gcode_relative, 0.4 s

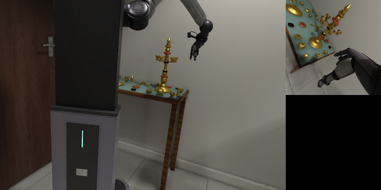R 346 -496 1037, -3 3 -100, 100 5 -2, 61, tips 13 -11 103, 13 89 104, 5 37 62, -8 34 56. Base. Camera -843 -229 1089, 97 1 -25, 4 -99 10

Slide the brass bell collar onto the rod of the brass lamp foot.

G91 G1 X43.2 Y96.7 Z-70.5 A5.7 B3.5 C9.3 S61.2
